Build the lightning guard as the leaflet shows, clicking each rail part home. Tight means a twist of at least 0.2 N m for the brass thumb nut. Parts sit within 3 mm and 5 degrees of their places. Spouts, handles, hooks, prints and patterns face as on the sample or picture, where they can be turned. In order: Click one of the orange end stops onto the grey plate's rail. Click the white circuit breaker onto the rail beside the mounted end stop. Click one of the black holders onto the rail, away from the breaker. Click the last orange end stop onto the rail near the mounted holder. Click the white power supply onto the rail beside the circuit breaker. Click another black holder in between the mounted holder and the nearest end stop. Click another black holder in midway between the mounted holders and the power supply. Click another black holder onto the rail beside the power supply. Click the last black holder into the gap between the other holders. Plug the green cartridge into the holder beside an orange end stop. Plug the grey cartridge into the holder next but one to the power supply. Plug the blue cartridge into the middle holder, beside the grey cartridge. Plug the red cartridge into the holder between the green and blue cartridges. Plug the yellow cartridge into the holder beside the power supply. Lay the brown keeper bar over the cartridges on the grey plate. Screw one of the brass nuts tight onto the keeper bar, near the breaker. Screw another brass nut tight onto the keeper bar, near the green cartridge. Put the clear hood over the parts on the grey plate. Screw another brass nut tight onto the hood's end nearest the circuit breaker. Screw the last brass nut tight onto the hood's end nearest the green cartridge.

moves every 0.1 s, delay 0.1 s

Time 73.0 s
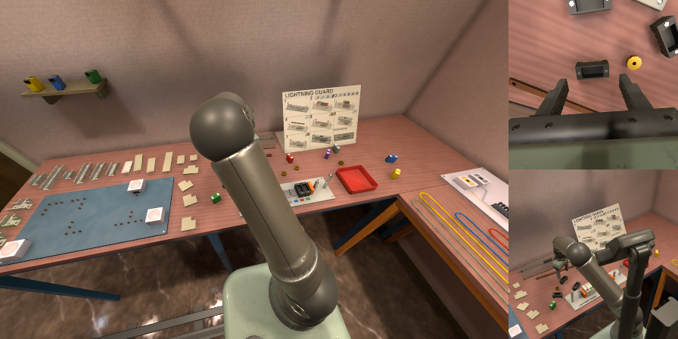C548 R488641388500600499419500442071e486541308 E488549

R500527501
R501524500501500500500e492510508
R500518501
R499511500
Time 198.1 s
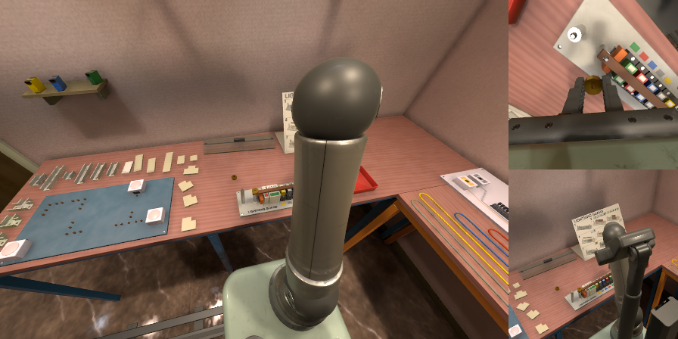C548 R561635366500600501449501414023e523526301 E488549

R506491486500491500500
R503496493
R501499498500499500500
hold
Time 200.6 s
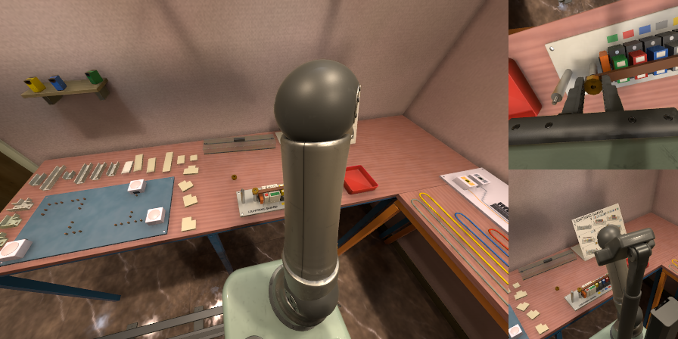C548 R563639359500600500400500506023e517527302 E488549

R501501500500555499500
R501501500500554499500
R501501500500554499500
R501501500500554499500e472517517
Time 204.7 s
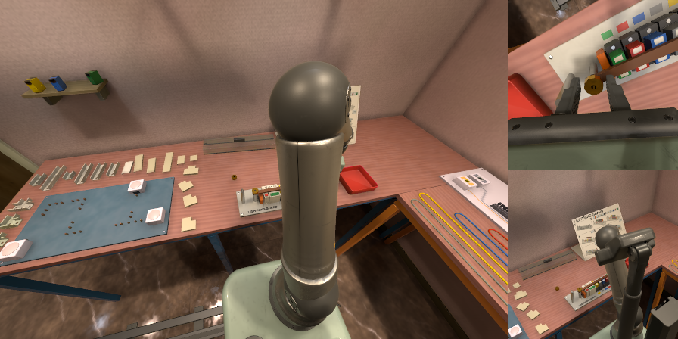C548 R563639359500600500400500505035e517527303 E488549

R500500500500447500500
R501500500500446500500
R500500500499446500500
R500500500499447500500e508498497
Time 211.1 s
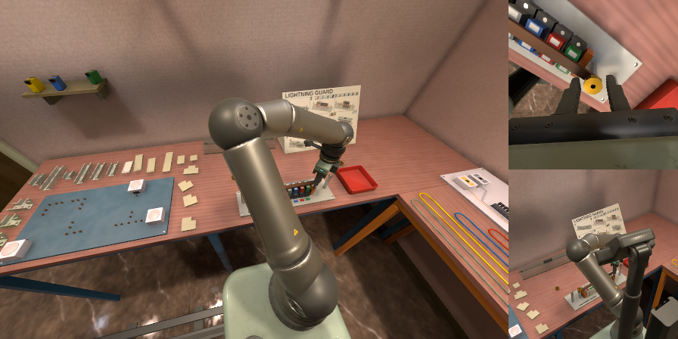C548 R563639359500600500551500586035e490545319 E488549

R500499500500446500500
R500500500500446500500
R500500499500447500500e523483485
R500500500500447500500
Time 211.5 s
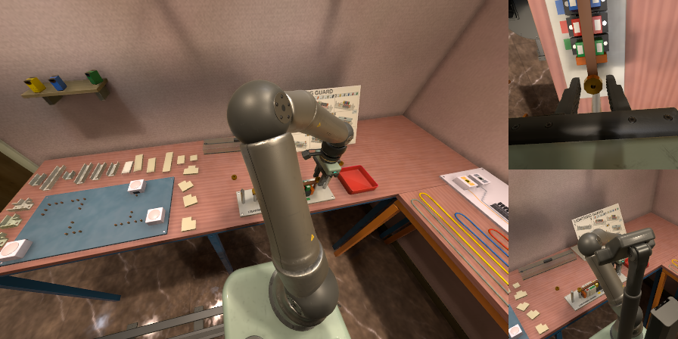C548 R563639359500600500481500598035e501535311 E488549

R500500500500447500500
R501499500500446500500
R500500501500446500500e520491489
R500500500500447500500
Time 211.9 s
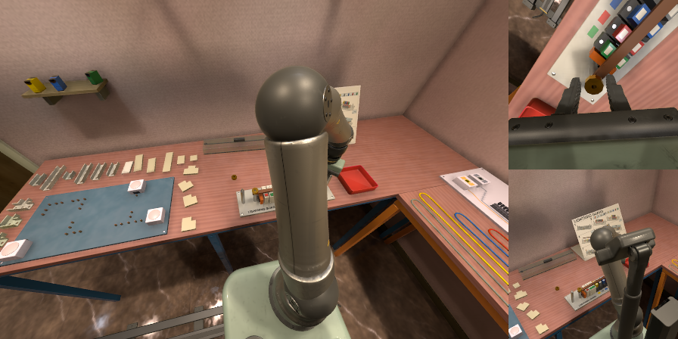C548 R563639359500600500410500544035e512529305 E488549

R500500500499447500500
R500499500499447500500
R500500500500446500500e513496493
R500500500500446500500
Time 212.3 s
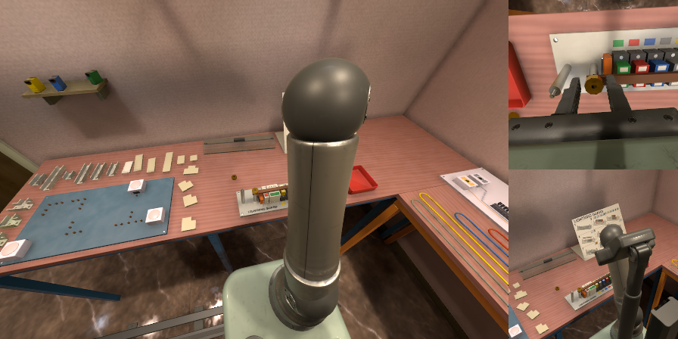C548 R563639359500600499406500465035e520526301 E488549

R500500500500447500500
R500500500500447500500
R500500499500446500500
R500500500500446500500
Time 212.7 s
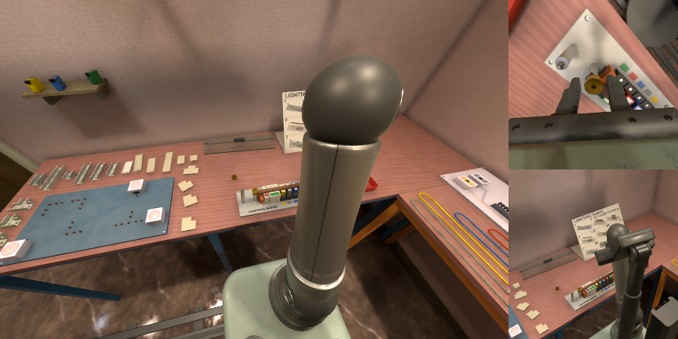C548 R563639359501600500461500408035e525525299 E488549

R500500500500449500500
R500500500500460500500e502499500
R500500500500473500500
R499500501500486500500
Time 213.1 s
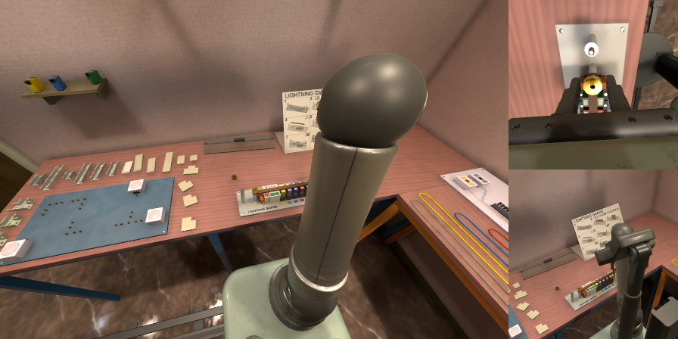C548 R563639359501600500533500406035e528524297 E488549

hold
R500500500
R500500500500500500465
hold
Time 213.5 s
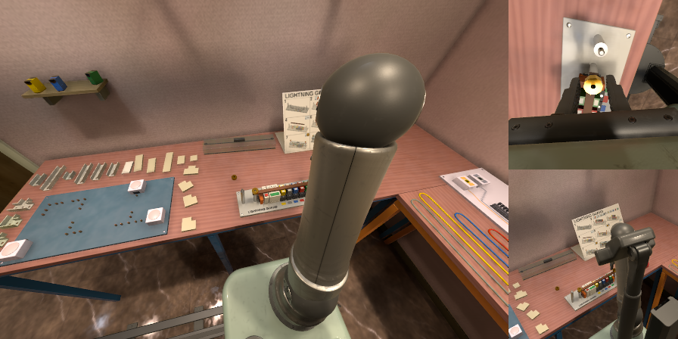C548 R563639359501600500545500410035e529524297 E488549

hold
hold
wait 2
R500500500500512500500
R500500500500525500500
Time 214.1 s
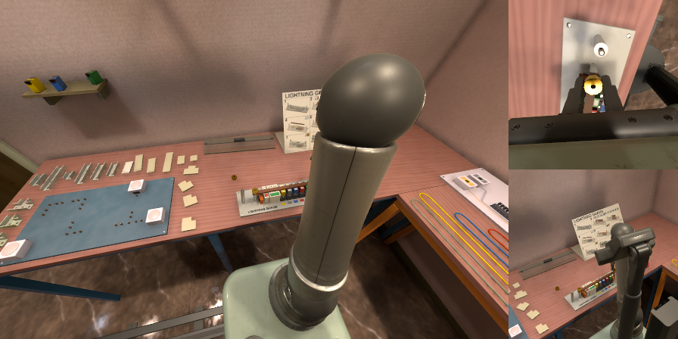C548 R563639359501600500545500411023e529524297 E488549

R500500500500538500500
R500500500500548500500
R500500500500553500500
R500500500500554500500
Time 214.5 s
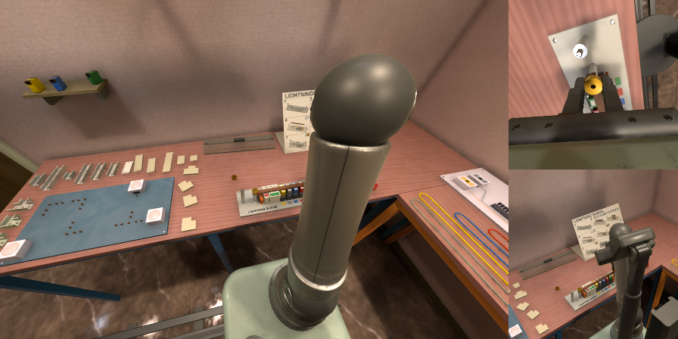C548 R563639359501600500492500400023e527525298 E488549

R500500500500554500500e488503505
R500500500500554500500
R500500500500554500500
R500500500501554500500e485504507
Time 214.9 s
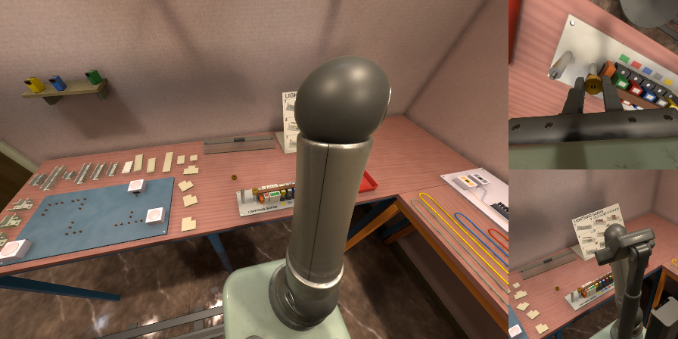C548 R563639359500600500421500438023e522526300 E488549

R500500501501554499500
R500500501500554499500
R501500501500553500500
R501500501500553500500e478510512
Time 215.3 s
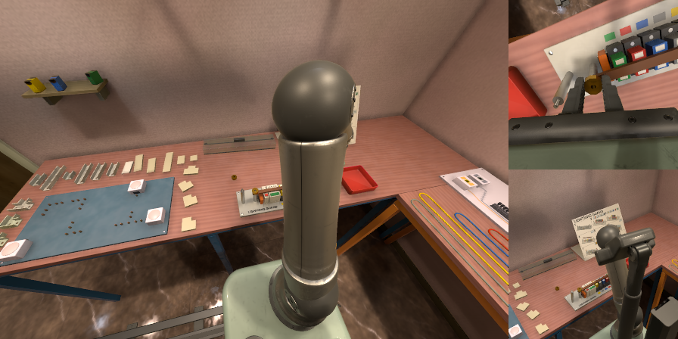C548 R563639359500600500401500516023e515528304 E488549

R501500500500554499500
R501500500500554499500
R501500500500554500500e474516516
R501500500500554499500
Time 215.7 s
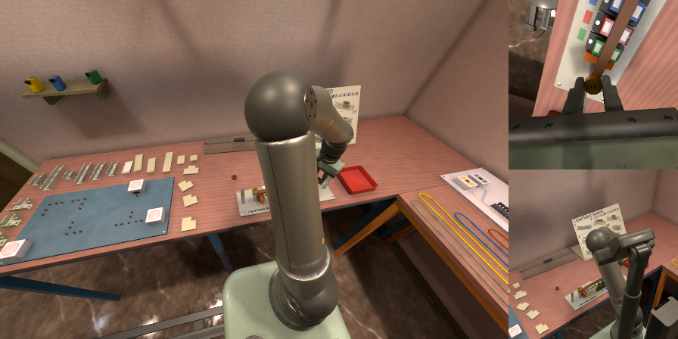C548 R563639359500600500444500583023e506532308 E488549

R501500500500554499500
R501500500500554499500
R501500500500554499500e475525519
R501500500500553500500
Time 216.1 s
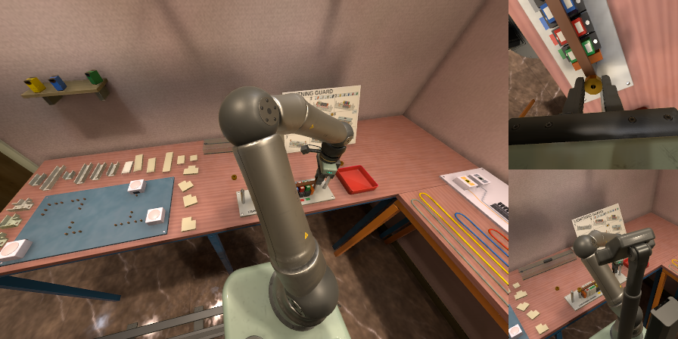C548 R563639359500600500522500597023e495541316 E488549

R501500500500553500500e478527518
R501500500500554499500
R501500499500554499500
R501500499500553499500
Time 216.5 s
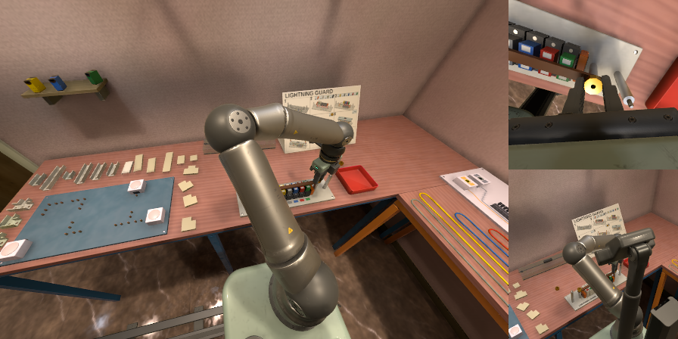C548 R563639360500600500586500550023e485552323 E488549

R501500499500546499500e487525514
R501500499500537500500
R501500499500526500500
R500500499500516500512
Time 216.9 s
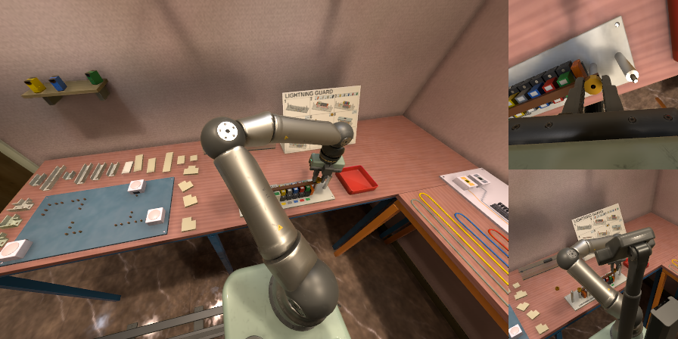C548 R563639360500600500599500490023e480562329 E488549

R500500499500508500500
hold
R500500500
R500500500499500500500
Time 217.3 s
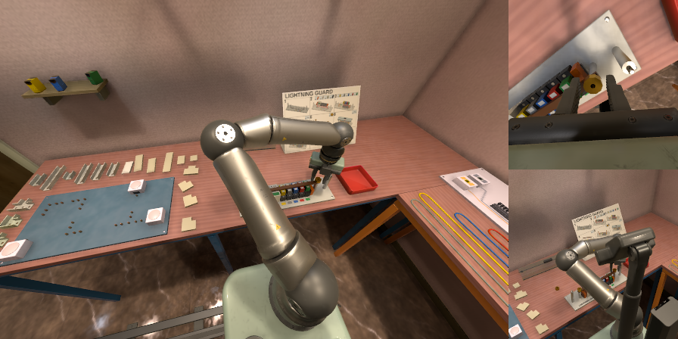C548 R563639359500600500595500468035e479564330 E488549

hold
hold
hold
R500500500500477500500e503491495
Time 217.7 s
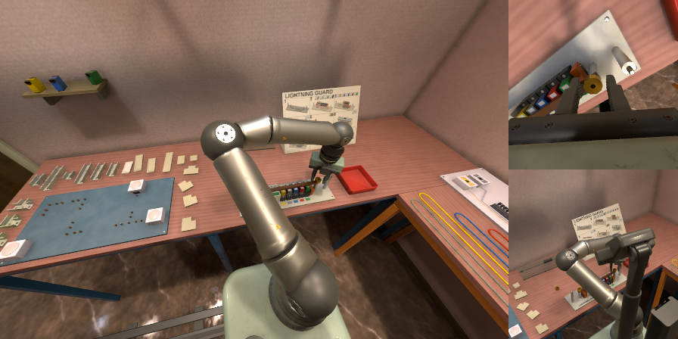C548 R563639359500600500595500468035e479564330 E488549

R500500500500455500500
R500499500500447500500
R500500500500446500500e514474485
R500500500500446500500
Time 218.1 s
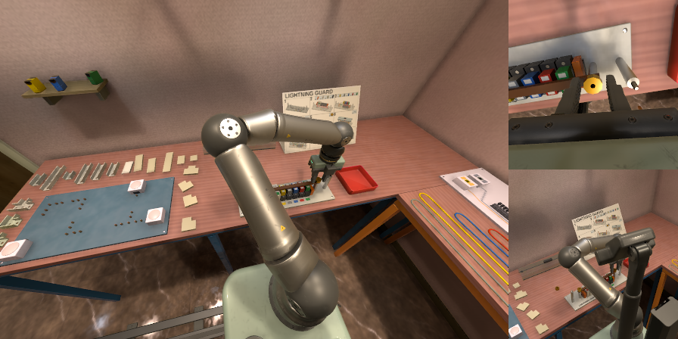C548 R563639359500600500598500522035e482557326 E488549

R500500500500446500500
R500499500500446500500e519475483
R500500500500447500500
R500500500500447500500
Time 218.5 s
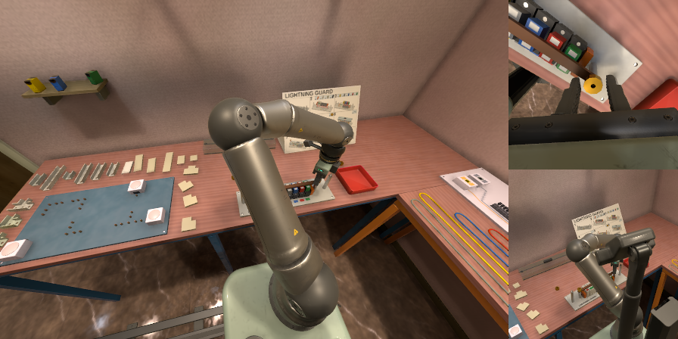C548 R563639359501600500550500586035e490545319 E488549

R501499500499446500500
R500500500499446500500e524481485
R500500500500447500500
R500500499500447500500
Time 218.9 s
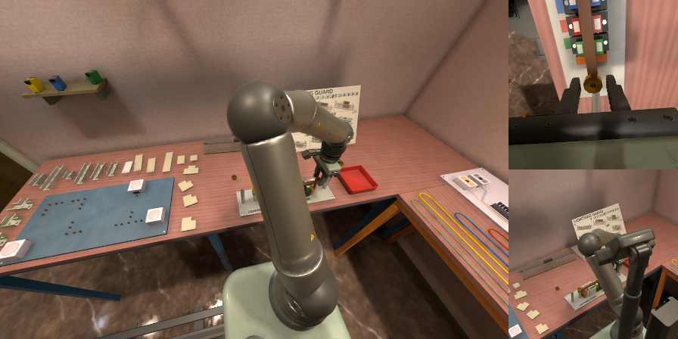C548 R563639360501600500471500596035e501535312 E488549

R500500500500447500500e523487487
R499500500499447500500
R500500500499446500500
R501499500500446501500
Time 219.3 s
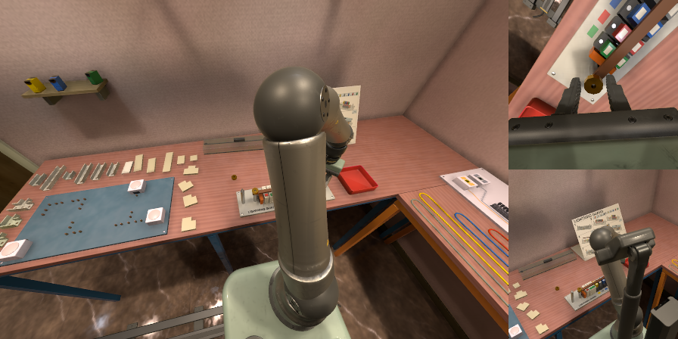C548 R563639359501600500411501545035e512529305 E488549

R500499500500447500500e517494491
R499500500500447500500
R499500500500446500500
R501500500500446500500
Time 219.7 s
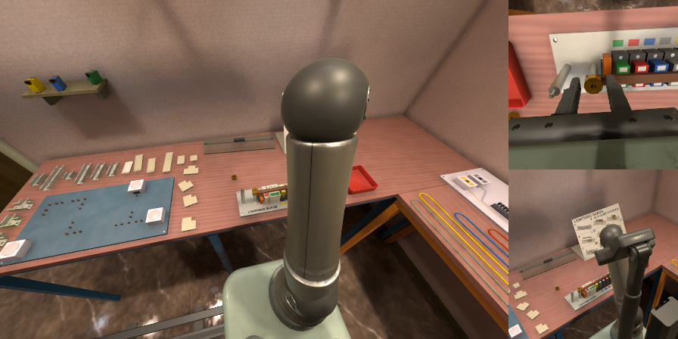C548 R563639359500600500406500465035e520526301 E488549

R500500500500447500500
R500500500499447500500e508499497
R500500500499446500500
R500500500500446500500
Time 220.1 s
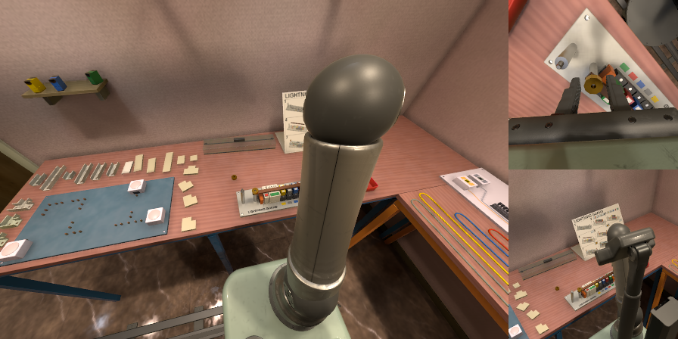C548 R563639359500600500461500408035e525525299 E488549

R501500500500449500500
R500500500500460500500
R499500500500472500500
R500500500500486500500
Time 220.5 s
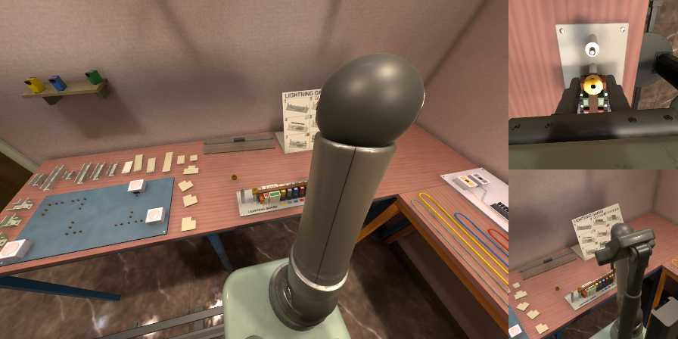C548 R563639359501600500533499406035e529524297 E488549

R500500500500496500500
hold
R500500500500500500465
hold
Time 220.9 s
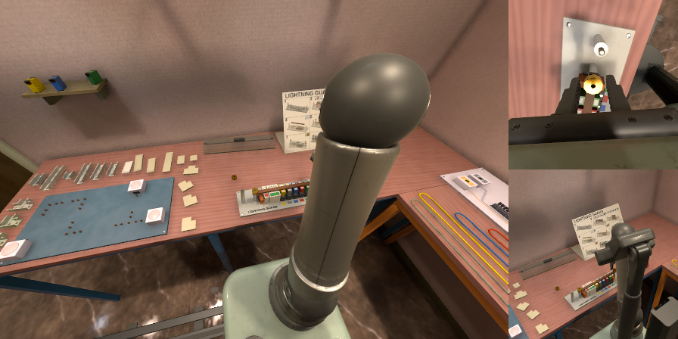C548 R563639359501600500545500411035e529524297 E488549

hold
hold
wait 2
R500500500500512500500
R500500500500525500500
